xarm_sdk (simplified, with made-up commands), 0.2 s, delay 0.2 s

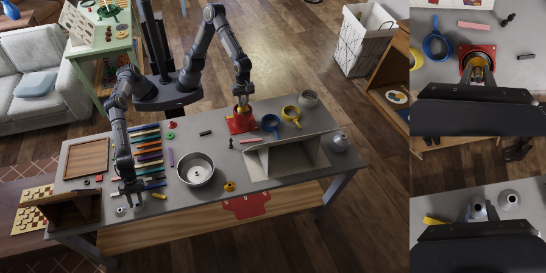R 812 -232 31, 53 -4 -85, -7 -100 0, 36. L 439 405 174, 21 -1 -98, -7 -100 0, 25. Base. Camera 1373 91 1151, -62 5 -78, 19 98 -8
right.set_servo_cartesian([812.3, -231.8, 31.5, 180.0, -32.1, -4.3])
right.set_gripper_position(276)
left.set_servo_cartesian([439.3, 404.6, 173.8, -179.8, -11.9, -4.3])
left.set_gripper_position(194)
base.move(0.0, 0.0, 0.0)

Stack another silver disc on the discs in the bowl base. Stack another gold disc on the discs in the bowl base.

right.set_servo_cartesian([812.2, -231.4, 31.5, 180.0, -32.1, -4.2])
right.set_gripper_position(8)
left.set_servo_cartesian([438.9, 405.0, 173.0, -179.8, -11.9, -4.3])
left.set_gripper_position(301)
base.move(0.0, 0.1, 0.0)
